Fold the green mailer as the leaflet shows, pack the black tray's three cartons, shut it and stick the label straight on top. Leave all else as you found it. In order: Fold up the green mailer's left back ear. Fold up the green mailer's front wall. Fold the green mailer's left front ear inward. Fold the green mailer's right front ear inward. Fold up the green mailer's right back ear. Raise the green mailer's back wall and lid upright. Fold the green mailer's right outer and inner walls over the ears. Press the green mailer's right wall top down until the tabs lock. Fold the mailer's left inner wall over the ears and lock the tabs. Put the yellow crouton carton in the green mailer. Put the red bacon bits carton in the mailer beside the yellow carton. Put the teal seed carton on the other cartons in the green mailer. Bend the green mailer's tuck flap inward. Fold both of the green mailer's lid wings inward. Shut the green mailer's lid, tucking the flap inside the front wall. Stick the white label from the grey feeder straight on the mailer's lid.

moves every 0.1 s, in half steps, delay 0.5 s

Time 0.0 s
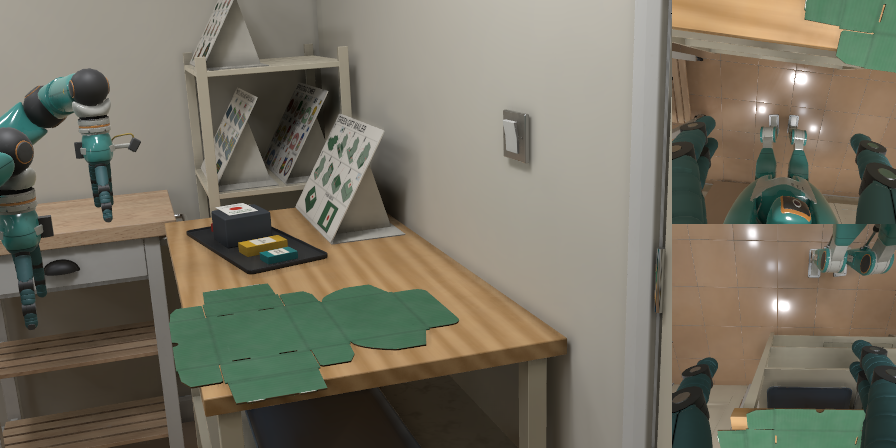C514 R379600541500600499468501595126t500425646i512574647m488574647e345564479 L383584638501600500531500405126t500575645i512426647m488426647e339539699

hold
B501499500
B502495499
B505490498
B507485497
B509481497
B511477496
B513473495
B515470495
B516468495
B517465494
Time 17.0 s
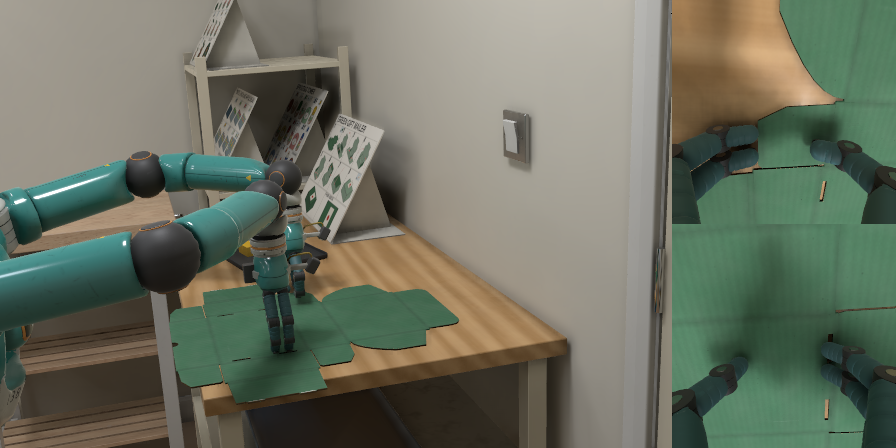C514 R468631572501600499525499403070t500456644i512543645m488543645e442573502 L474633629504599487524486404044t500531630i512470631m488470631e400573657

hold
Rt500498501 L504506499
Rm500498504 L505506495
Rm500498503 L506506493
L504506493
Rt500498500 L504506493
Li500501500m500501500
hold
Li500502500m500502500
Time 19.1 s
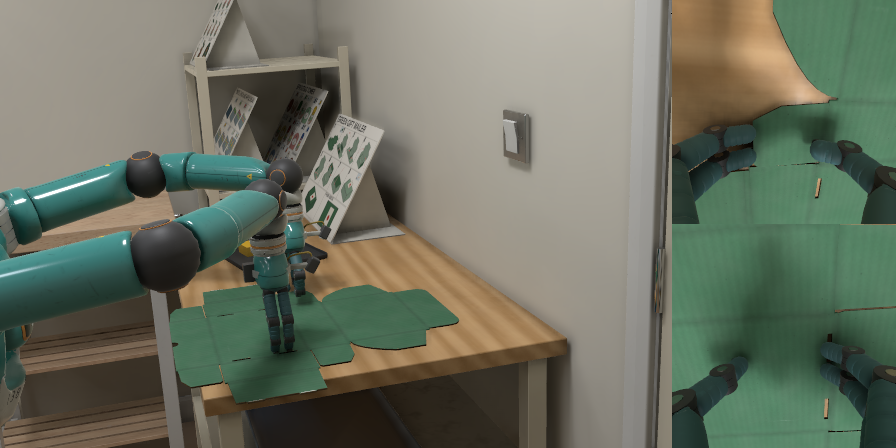C514 R468631572501600498525498403070t500456644i512543645m488543646e442573502 L474632628503599487524486404046t500531629i512468631m488468631e401573656

L513470458
L514476452i500506499
Rm500498502 L517486447
L518494443m500503501
Ri500501500 L519504441i500501502
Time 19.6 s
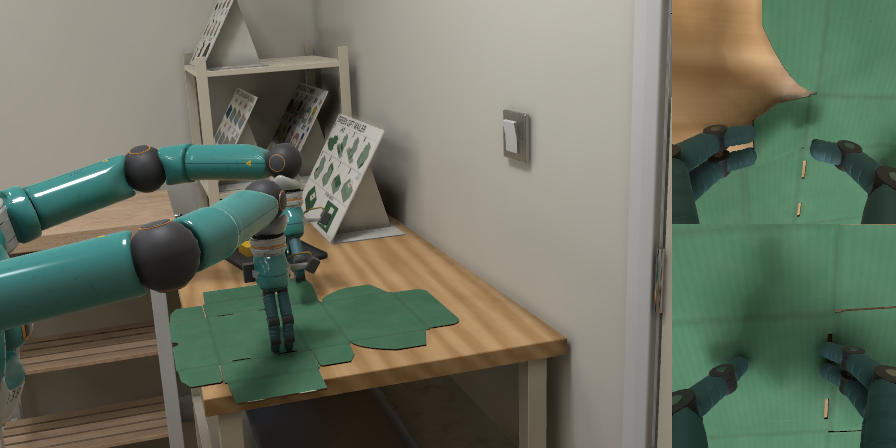C514 R468631572501600498524498403070t500456644i512543645m488543645e442573502 L475623625503599486524486404045t500531629i512469631m488469631e401570654

L518514443m500498502
L517522449i500497503m500496503
L515532454i500496503m500495503
Rm500499502 L514540462i500495503m500495503
L510546469i500495502m500496501
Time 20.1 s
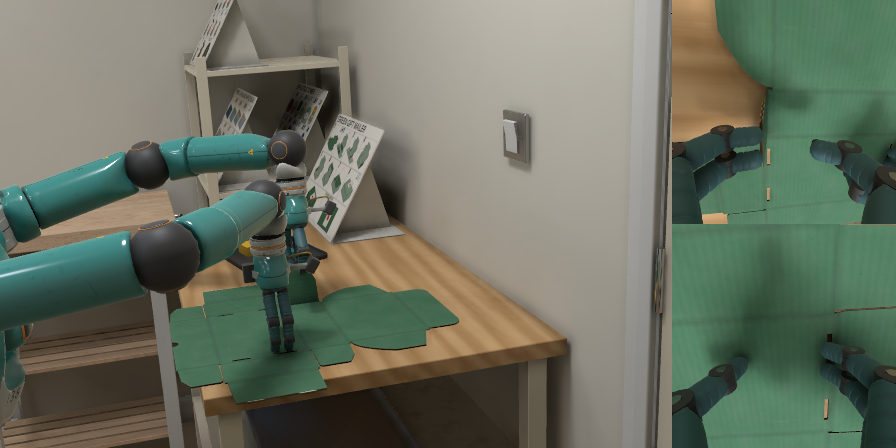C514 R468631572502600499525498403070t500456644i512543645m488543645e442573502 L478616613503599486523486404039t500531629i512475628m488475628e405566645

Ri500501501 L507544479m500498499
L505544487i500497500
L504516499m500500499
L500472515
Rt500498501 L495444536
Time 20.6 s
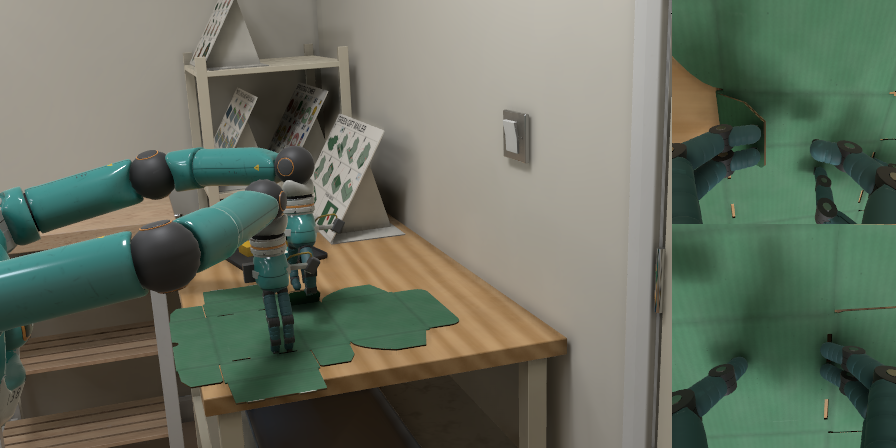C514 R468631572501600499525498403070t500456644i512543645m488543645e442573502 L481623600503599486523486404043t500531629i512472631m488471632e410570636

Ri500499500 L488448555i500500499
Rt500499501 L489466551i500501499
L498486526
Li500501500
Rt500498500
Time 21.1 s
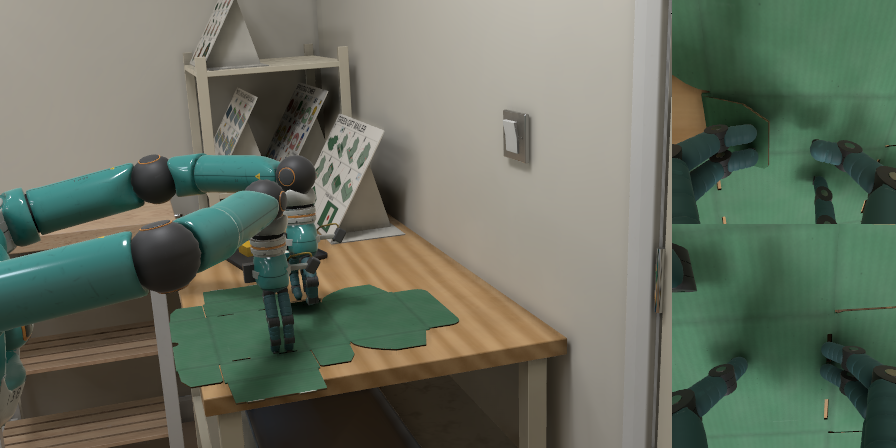C514 R468631572501600499524499403071t500456644i512544646m488543645e442573502 L481624600503599486523485404045t500531629i512468632m488470630e410572635

Rm500499503
hold
hold
L504506501
hold
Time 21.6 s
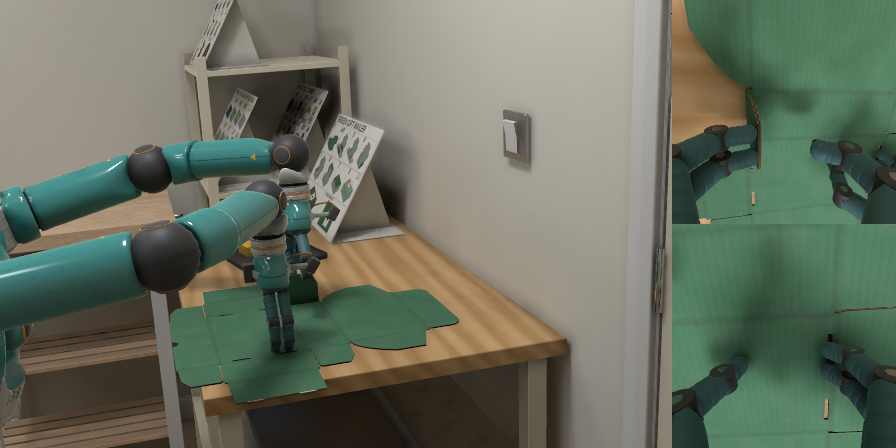C514 R468631572501600499525499403070t500456644i512543646m488543645e442573502 L479618608503599486523485404044t500531629i512469631m488470630e407568641

hold
hold
L463498507504500501500e478480540
L422492514508498502500e454464577
Rt500499501m500499503 L410490513508492502500
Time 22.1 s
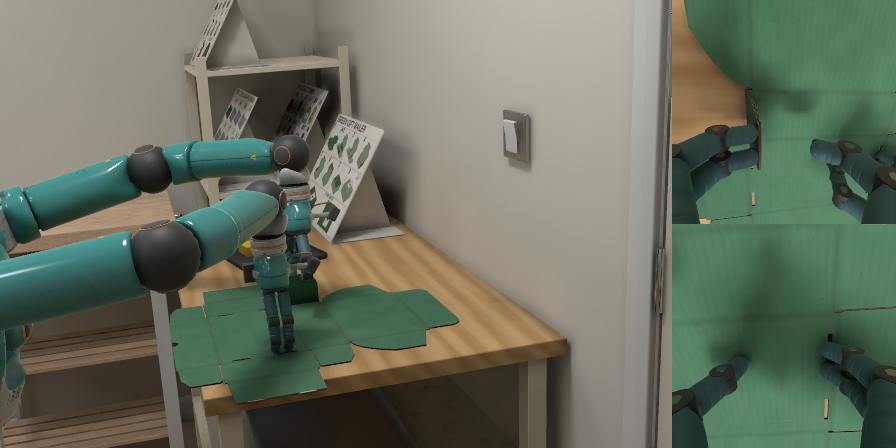C514 R468631572501600499525498403070t500456644i512543646m488543645e442573502 L479618608503599486523485404044t500531629i512470631m488470630e407568641

L413496501503482503500
L424494489498462500500
Rt500499500i500500499 L432496485494444499500
Rm500499502 L434498484491434496500
L438498483489434495500
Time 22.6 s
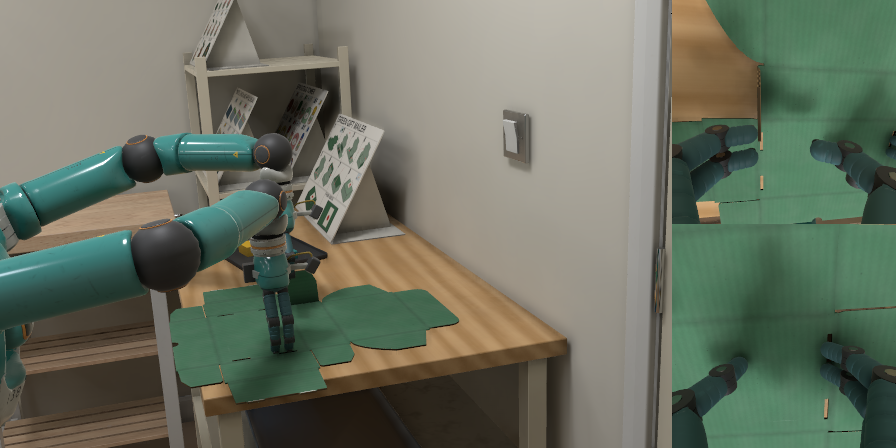C514 R468631572501600498524498403070t500456644i512543646m488543645e442572502 L469617610503599490524489404044t500531629i512470631m488470630e403564649

L440500483489434493500e455474530
L443500482492434492500
Rm500498502 L444504476493434488500
L445512472494434482500
L449518467495436480500
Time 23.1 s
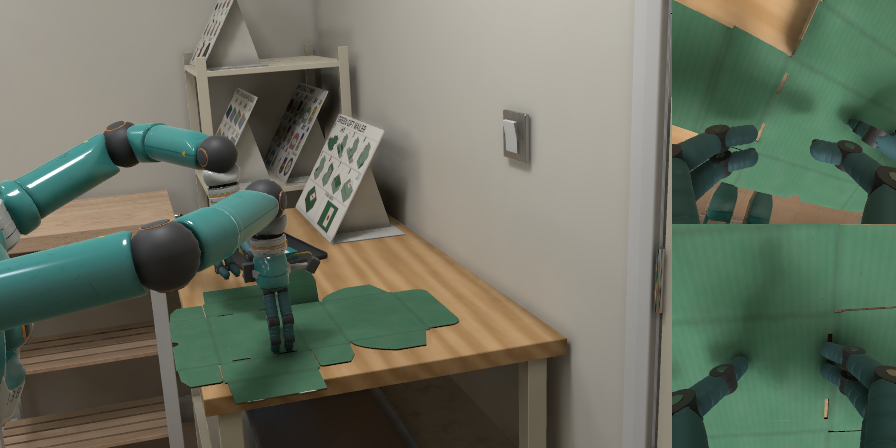C514 R468631572501600499525498403070t500456644i512543645m488543645e442573502 L450615607510599489558485420044t500531629i512470631m488470630e389558664

L450522461497436479500
L453528455497434479500
L458530454497436479500e556476423
L475520469497458487500e540480440
Rm500498502 L493508488497482495500
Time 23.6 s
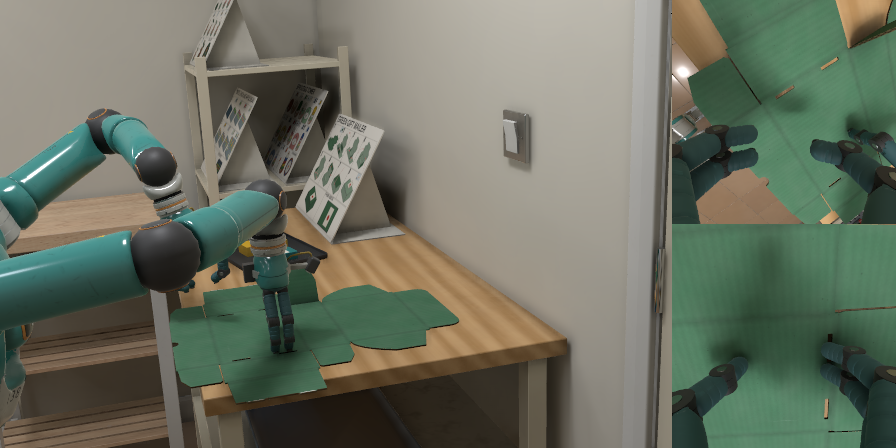C514 R468631572501600498525498403070t500456644i512543645m488543645e442573502 L433616600531595494592469475044t500531629i512470631m488470630e380551670

hold
hold
L504538499
L504570499
L506568500
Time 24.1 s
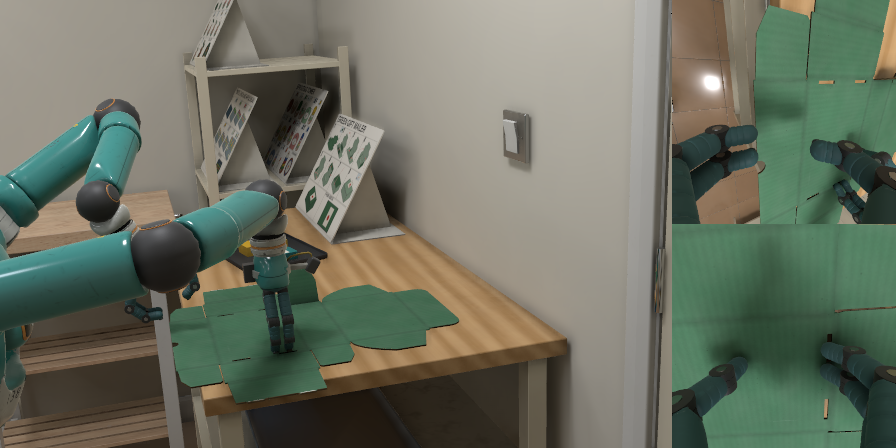C514 R468631572501600499525498403070t500456644i512543645m488543645e442573502 L423622591546588510586453519044t500531629i512470631m488470630e389545656

L510544500e517520490
Rt500500501 L526524504
L539508510
L531494510
L516480504
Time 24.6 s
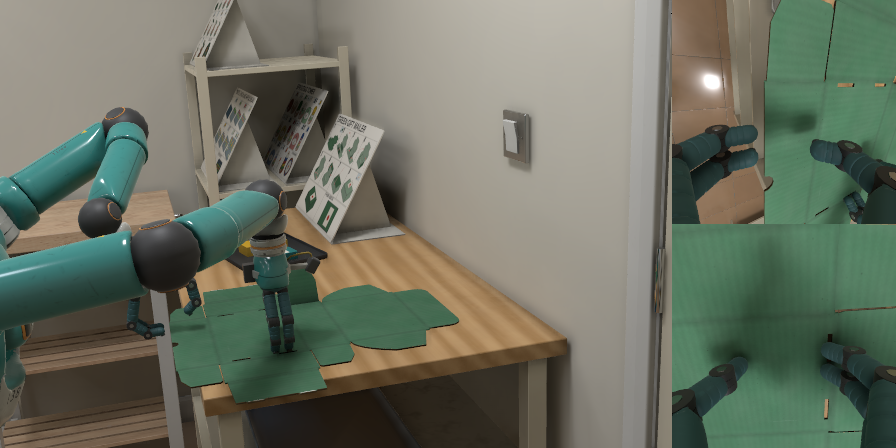C514 R468631572501600499525498403070t500456644i512543645m488543645e442573502 L423629590545588510586453521044t500531629i512470631m488470630e393550654

L510466500
L514460501
L521458505500500502500
L527456507499500504500i500503499
L537456507499500506500i500504498m500504499e484482506
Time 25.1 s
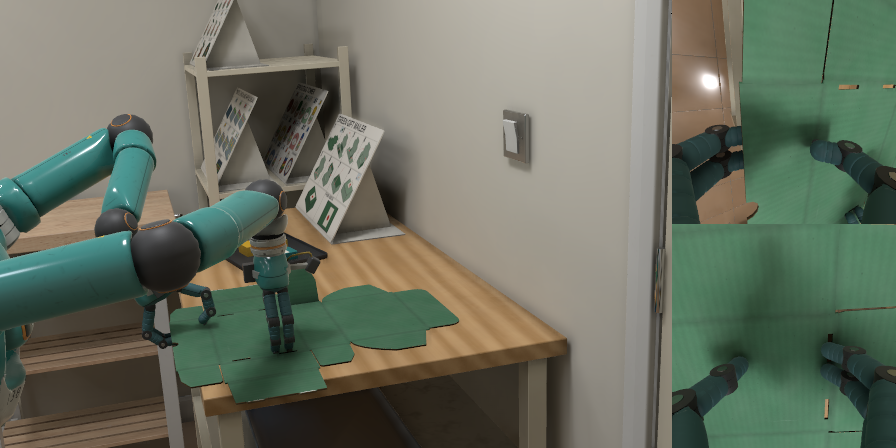C514 R468631572501600499525499403070t500456644i512543645m488544645e442573502 L429634592545589510586454521044t500531629i512470631m488470630e395553655

Rm500497502 L547462510498500508500m500505499e489486503
L555474512497500512500i500505498e495496503
Rt500500499 L559484513497500514500i500505498m500506498
L561496513496500516500i500506498
L559506513496500516500
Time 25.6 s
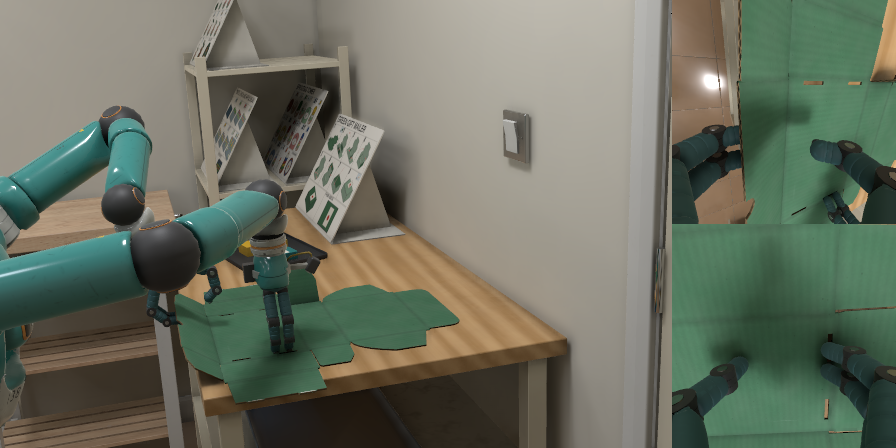C514 R468631572501600499524499403070t500456644i512543645m488543645e442573502 L433624593544589510587455521047t500531629i512467632m488467631e391549657

L553516511497500514500m500506498
Rt500500501 L545520511497500512500i500505499
L535522509498500510500
L525520506498500508500m500503500
L516516504
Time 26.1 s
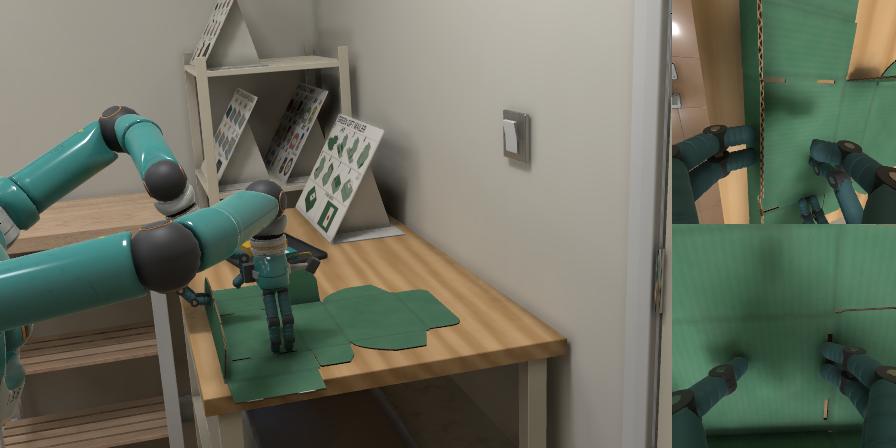C514 R468631572501600499524498403070t500456643i512543645m488543645e442573502 L446619596533594507592466522045t500531629i512469630m488469631e391549657

Rt500501501m500498503 Lm500501501
Li500502500
L506508501m500501501
L492498498500500502500i500502501m500500502
L473488493499500504500
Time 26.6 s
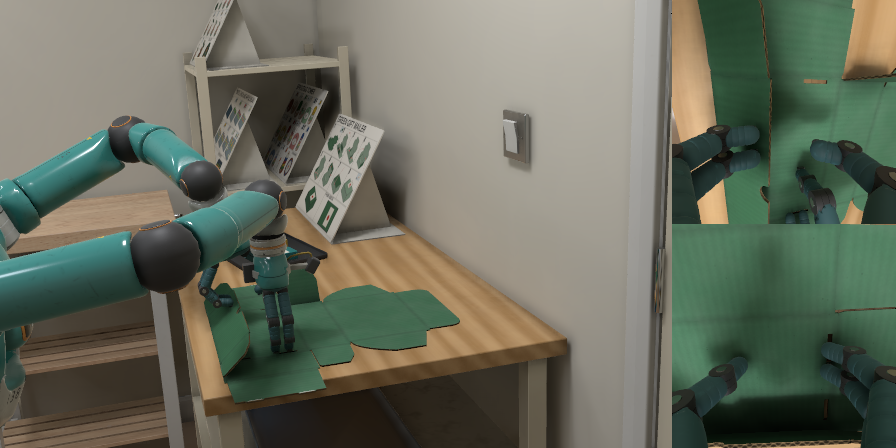C514 R468631572501600499524499403070t500456644i512543645m488543645e442573502 L453622597523597505594476522042t500531629i512471630m488472629e396554655

L457486489498500508500m500499502
L449488491497500512500i500499501m500499501e486482507
L444474511496500516500m500498500
L442458533496500517500i500499500
L437466544496500516500i500499500m500499499
L433484545497500514500
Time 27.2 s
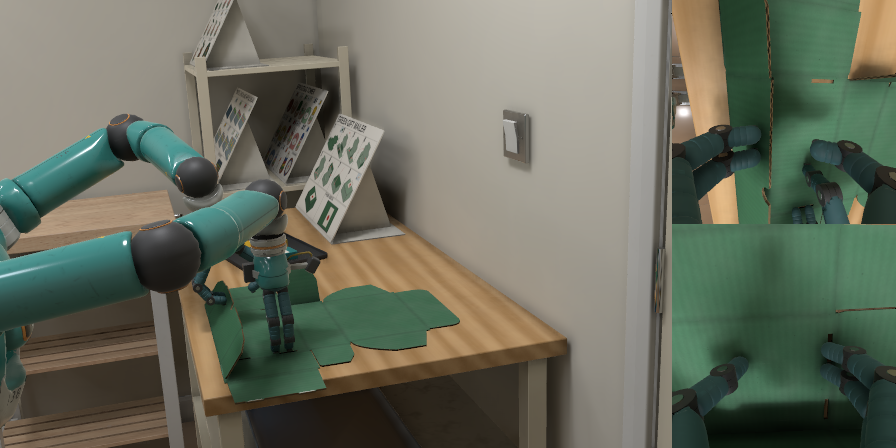C514 R468631572501600499524499403070t500456644i512543645m488543645e442573502 L449620596522598504595478522042t500531629i512473630m488472631e395553655

Rt500500499 L431496547499500512500i500499500
L429502546499500512500
L424508547497500512500
Rm500498502 L429510544498500510500
L456506526
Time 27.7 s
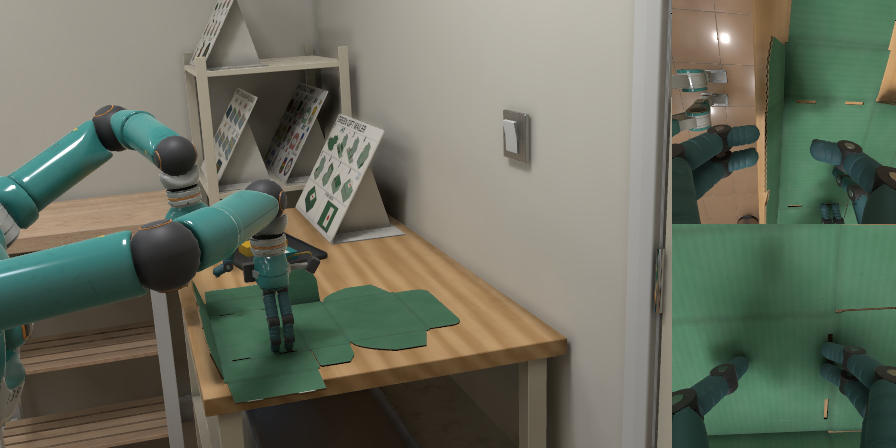C514 R468631572501600499524499403070t500456644i512543645m488543645e442573502 L432613603509600501597491523043t500531629i512471631m488470631e386549663

Rt500501501 L487502509
hold
hold
L477502500e484494504
L455504499500502502500e473494510
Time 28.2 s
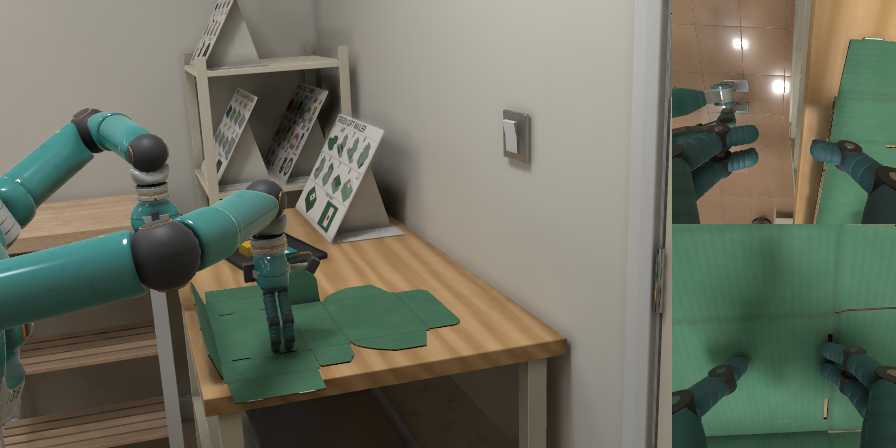C514 R468631572501600498524498403070t500456643i512543645m488543645e442573503 L412614615501600499597499523044t500531629i512470631m488470631e370551676

L467510498
L492524500
L502542500
L502560500
L504576501
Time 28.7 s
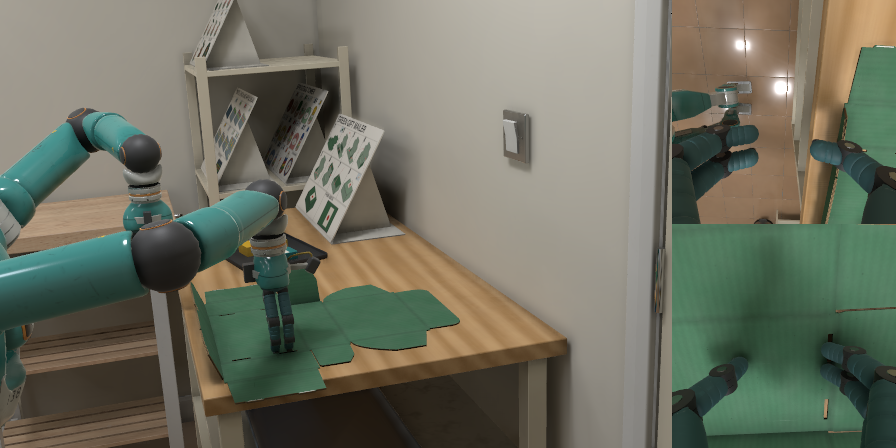C514 R468631572501600499524498403070t500456644i512543645m488543645e442573502 L407614615500600499597500523044t500531629i512470631m488470631e367551678

L504580501
L514552501
L527516507e512502493
L548490516
L563476522
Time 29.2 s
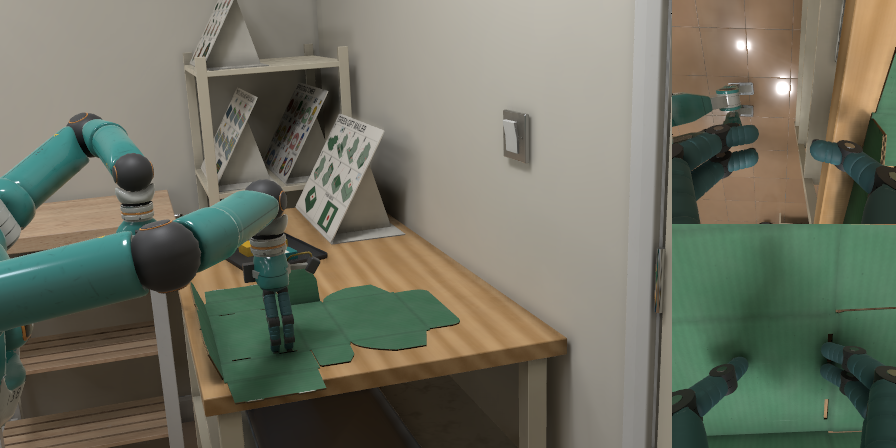C514 R468631572501600499524498403070t500456644i512543645m488543645e442573502 L405624615500600499597500522044t500531629i512470631m488470631e367554679

L568476515
L567480502
Rm500497502 L564484485
L561486472
L555488460e548488456
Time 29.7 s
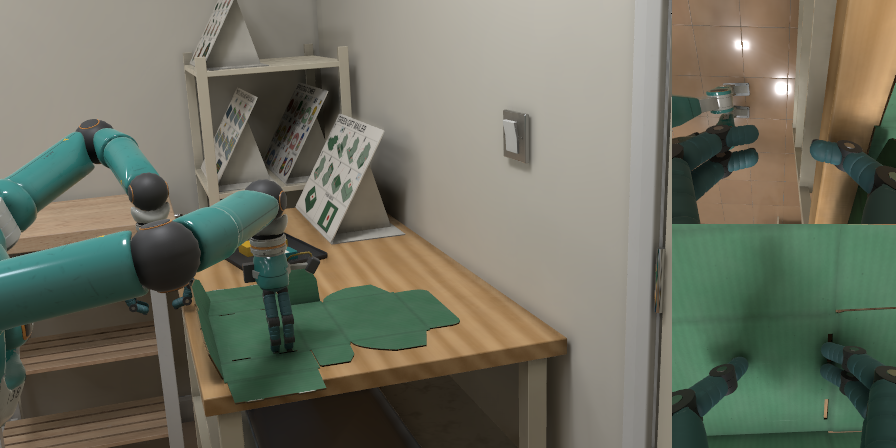C514 R468631572501600499524498403070t500456644i512543645m488543645e442573502 L410632617500600499598501522044t500531629i512470631m488470631e371558679

L549488452t500495500i500504500m500504500
Rt500500501 L534492453t500487500i500512500m500512500
L520496460i500512500m500512500
L511500466t500491500i500512500m500512500
L506504467t500495500i500505500m500505500
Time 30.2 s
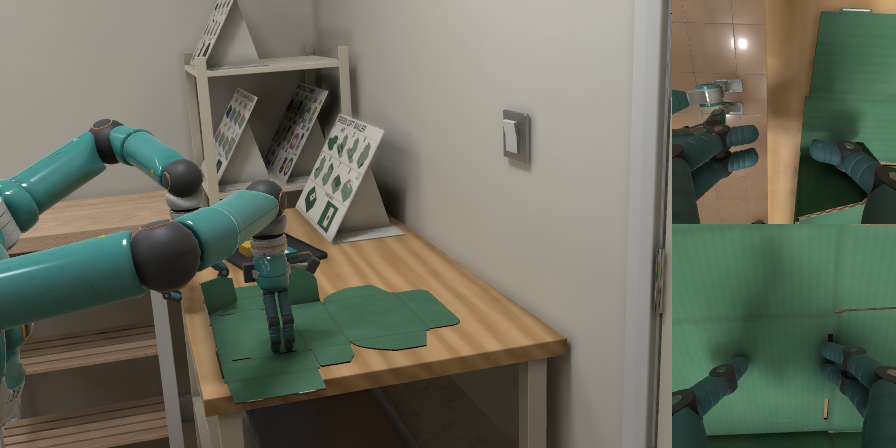C514 R468631572501600499524498403070t500456644i512543645m488543645e442573502 L428626614499600499597501522043t500531629i512470631m488470631e379557673

L505506470t500505499i500501499m500500499
L502508476t500503497i500502497m500501498
L499508481t500501497i500503497m500503497
L498508485t500500499i500500499m500501499
L500508490t500497500i500503501m500504500
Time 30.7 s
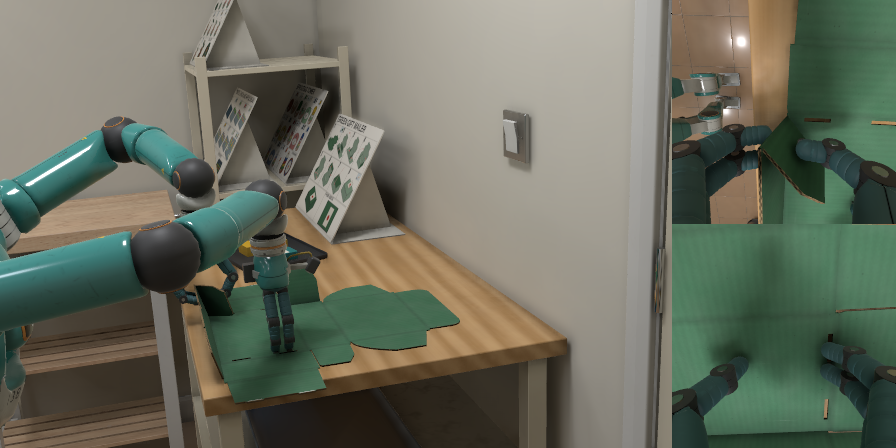C514 R468631572501600499524499403070t500456644i512543645m488543645e442573502 L434624603499600499597501522019t500518630i512483631m488483631e389555663

L502508492i500504500
Rm500497503
Rt500500499 L503504497t500497500i500504499m500503500
L504504499t500497499i500504499m500503499
Lt500496499i500504499m500504499
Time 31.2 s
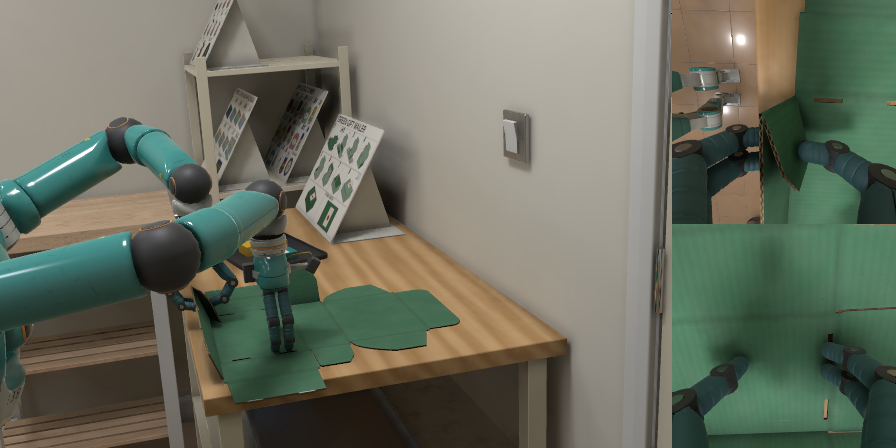C514 R468631572501600499524499403070t500456645i512543645m488543645e442573502 L433626597500600499597500522019t500521628i512484629m488485629e392556660

hold
Rt500500501 Lt500495499i500505499m500505499
Rt500501501 Lm500504499
Lt500496499
Lt500497499i500503499m500503499
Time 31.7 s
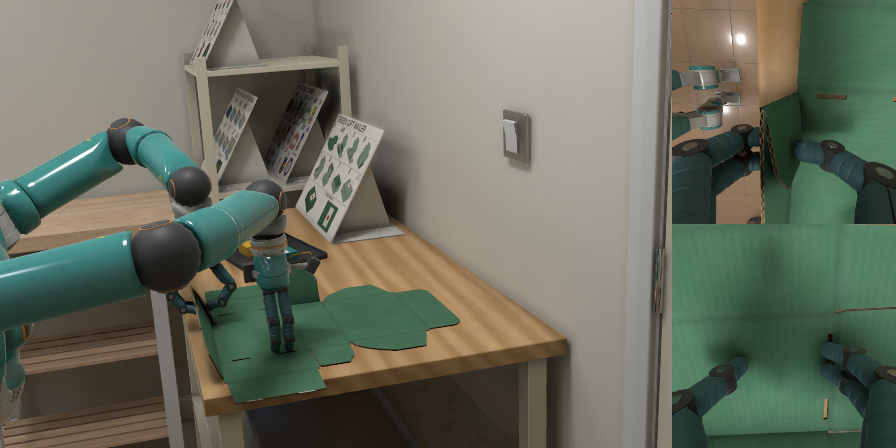C514 R468631572501600499525498403070t500456644i512543645m488543645e442573502 L433627596500600499597501522012t500517628i512488629m488488629e393556659

Li500502500
Lt500498500m500501500
L506498501t500499500i500501500
Rm500498502 L510486502t500501500i500499500m500499500
L512450503t500502499i500498499m500498499
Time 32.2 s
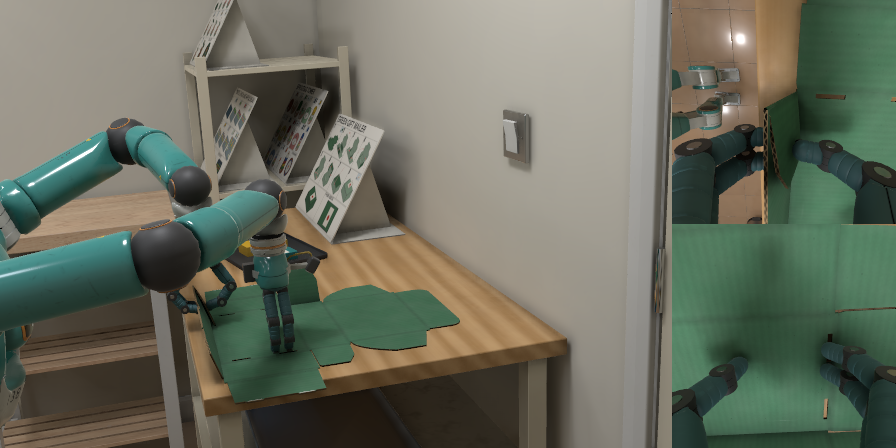C514 R468631572501600498525498403070t500456644i512543645m488543645e442573503 L434627596500600499597500522008t500516628i512490630m488490629e393556659

R501528496t500503496i500495494m500499501 L512418503500504500500t500500499i500500499m500500499
R501508496t500508492i500487486m500500501 L510428500500518500500t500501500i500500499m500500499
R501480496t500512486m500500501 L510458500500534500500t500506500i500493500m500493500e496482493
R498442491t500510495i500501504m500496499 L510476502500554500500t500514502i500484500m500484501
R493412480t500501503i500503506m500492495 L508484502500568500500t500517505i500477506m500477507
R484414459502506500500t500498505i500501504m500492495 L510494502500574500500t500518513i500475515m500475515
R478428441502514500500t500495500i500498493m500497491 L512498501500576500500t500515513
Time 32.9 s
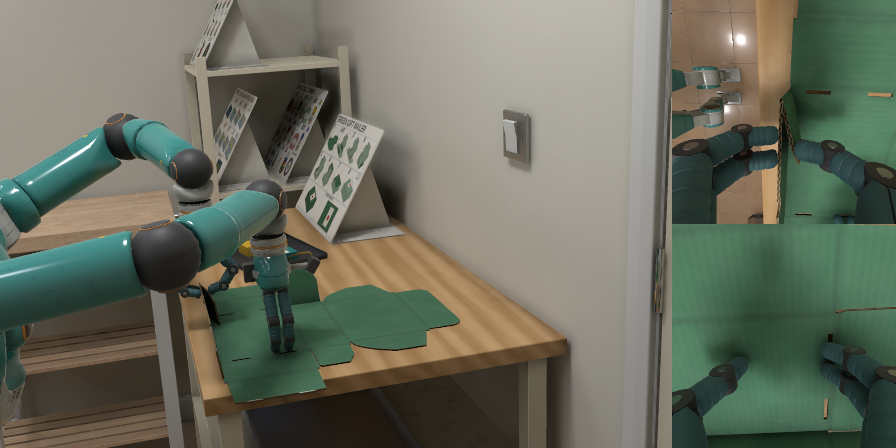C514 R468631572501600498525498403068t500457643i512542644m488543645e442573502 L435616597500600499598500521012t500517628i512488630m488488630e392552659

R470456437500536502500t500498495m500495489e484468432 L515500500500574500500t500509509
R462482439500560502500t500500494i500499493m500500493e483472436 L519502497499574498500
R454496443500570502500i500497496m500498495e482482434 L527504490498574500500t500501502m500500501
R448498444500570502500t500501497i500497498 L535506482500576500500
R445500447501570502500t500502498 L542508473500576498500
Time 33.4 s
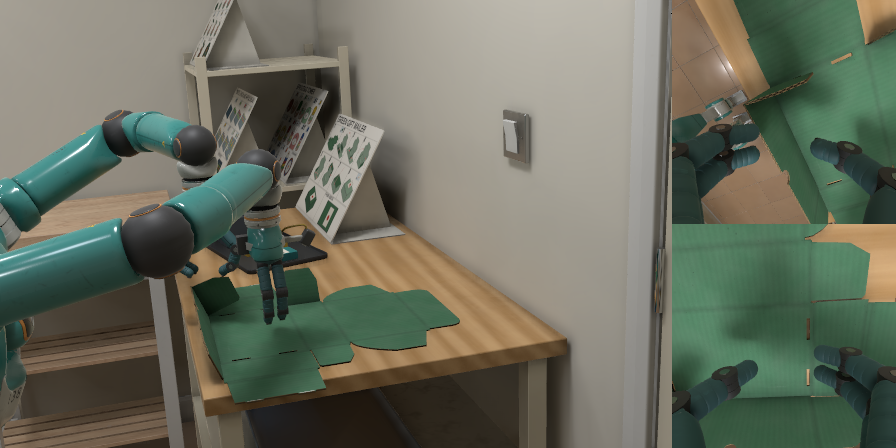C514 R467618568501600500524500403051t500467637i512535640m488536643e440565497 L437609597500600499597500477044t500532632i512471634m488471634e392552658

R441502454501570502500t500503499 L542510473500570498500e528514464
R435504461500568502500t500505501i500495499m500495499 L527508482498544500500e516506475
R433506463500566502500t500501500i500500501m500499500
R430510466500564502500t500503498i500498499m500498499
R428516466500564502500t500499499i500502500m500502500
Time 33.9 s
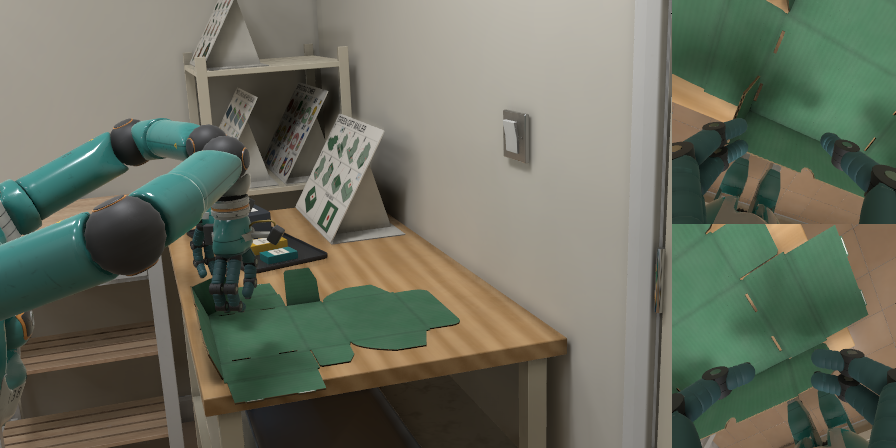C514 R457610552501600500478500402048t500466631i512531631m488531631e435559478 L443609596499600499559500419070t500545645i512457645m488457645e397556654

R425522469500566502500
R427522471501562502500m500502501e475488469
R453514482501538502500
R483504494500514502500
hold
